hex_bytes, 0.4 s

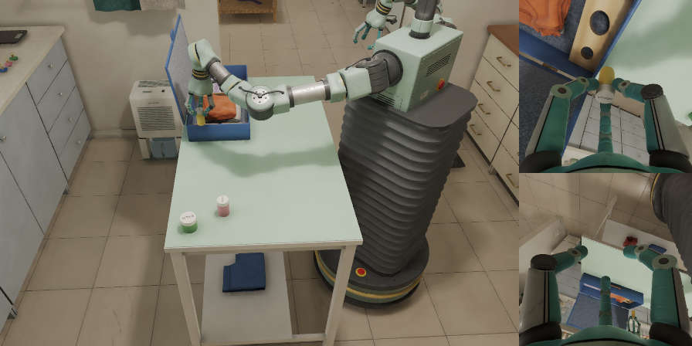R 453 776 1756, -32 93 16, -22 9 -97, 60, tips 0 -38 147, 33 19 147, -33 19 147. L -228 859 1331, -12 99 3, 88 12 -46, 25, tips 0 20 147, 17 -10 146, -19 -11 147. Base. Camera 1855, 0 66 75, 100 1 0

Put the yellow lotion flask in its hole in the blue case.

80080080080080080094380080080080080080080080080093270C81D800800800ECE80080080080080080080D7FF7F6800800800
